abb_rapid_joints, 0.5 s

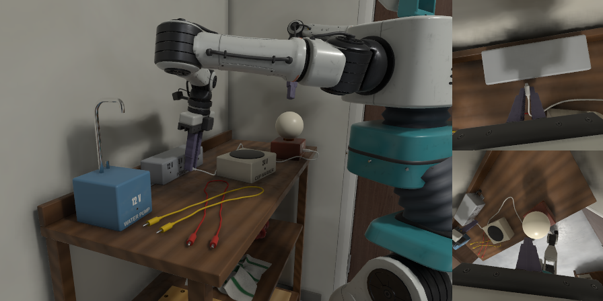R joints 108 5 -103 38 -46 102 -136, 531 -30 231, -29 28 -91, -16 -96 -25, 0. L joints 108 69 -118 107 82 -75 76, 459 398 41, 14 12 -98, 61 -79 0, 13. Torso joints 302. Base. Camera -415 737 314, 86 -45 -24, -47 -88 0
T_ROB_R: MoveAbsJ [108.4,4.9,-102.5,38.4,-46.4,102.1,-136.0], vmax, fine, tool0;
T_ROB_R: g_MoveTo 0.0;
T_ROB_L: MoveAbsJ [108.4,69.3,-118.1,107.2,82.4,-75.2,76.4], vmax, fine, tool0;
T_ROB_L: g_MoveTo 13.0;
Set_torso [302.1];
Set_base [0.0,0.0,0.0];

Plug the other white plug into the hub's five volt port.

T_ROB_R: MoveAbsJ [108.3,4.6,-102.5,37.9,-46.4,102.3,-136.2], vmax, fine, tool0;
T_ROB_R: g_MoveTo 0.5;
T_ROB_L: MoveAbsJ [107.4,68.1,-117.6,103.3,82.8,-74.1,73.9], vmax, fine, tool0;
T_ROB_L: g_MoveTo 0.0;
